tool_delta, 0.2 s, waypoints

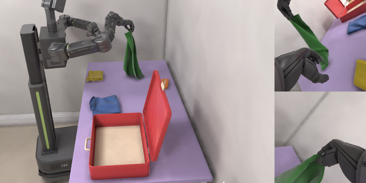R -46 675 2040, 36 91 22, 78 -42 46, 0, tips 12 34 105, 19 44 106, 2 41 107, -11 38 102, -23 40 92. L -264 875 2179, 15 98 -9, -84 18 52, 44, tips 12 -11 104, 18 -68 105, 3 -67 106, -11 -68 102, -23 -70 92. Base. Camera 1097, 0 51 86, 100 0 0

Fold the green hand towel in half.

R500500500500500500501t505535481i497481491m503488493r500500500l500500500 L500500500500500500501t500499500i500500500m500501500r500501500l500500500 B500500500
